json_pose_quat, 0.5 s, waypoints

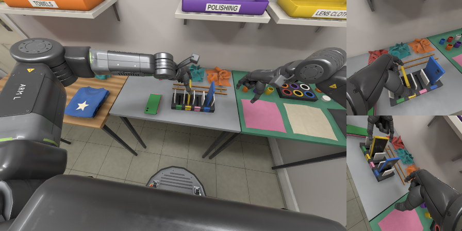R 491 -254 171, 0 0 -100, 83 55 0, 50, tips 15 2 125, 15 91 126, 7 44 74, -10 41 66, -21 39 60. L 537 -12 149, 0 -47 -88, -100 -2 1, 56, tips 15 2 124, 15 -95 125, 6 -43 72, -10 -41 62, -22 -40 56. Base. Head 8 54. Camera 98 9 555, 52 8 -85, 14 -99 -1
{"right": {"position": [0.491, -0.254, 0.171], "rotation": [0.000, 0.472, 0.882, 0.000], "gripper": 0.050, "thumb": [0.015, 0.002, 0.125], "index": [0.015, 0.091, 0.126], "middle": [0.007, 0.044, 0.074], "ring": [-0.010, 0.041, 0.066], "little": [-0.021, 0.039, 0.060]}, "left": {"position": [0.537, -0.012, 0.149], "rotation": [0.173, 0.694, -0.677, 0.172], "gripper": 0.056, "thumb": [0.015, 0.002, 0.124], "index": [0.015, -0.095, 0.125], "middle": [0.006, -0.043, 0.072], "ring": [-0.010, -0.041, 0.062], "little": [-0.022, -0.040, 0.056]}, "base": [0.000, 0.000, 0.000], "head": [0.139, 0.943]}

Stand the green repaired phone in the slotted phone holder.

{"right": {"rotation": [0.001, 0.472, 0.882, 0.000], "gripper": 0.051, "little": [-0.021, 0.039, 0.059]}, "left": {"position": [0.536, -0.008, 0.177], "rotation": [0.174, 0.691, -0.680, 0.172], "index": [0.015, -0.096, 0.125], "middle": [0.006, -0.043, 0.074], "ring": [-0.010, -0.041, 0.065], "little": [-0.021, -0.040, 0.059]}, "head": [0.139, 0.942]}
